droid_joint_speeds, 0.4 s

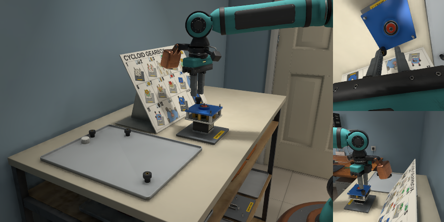R joints -31 -3 100 0 83 32, 545 288 142, 0 0 -100, 3 100 0, 28. Base. Camera -5 1088 399, 62 -72 -32, -76 -65 0

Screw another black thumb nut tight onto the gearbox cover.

[-0.34, 0.12, -0.12, 0.01, -0.01, -0.35, 0.75, 0.000, 0.000, 0.000]
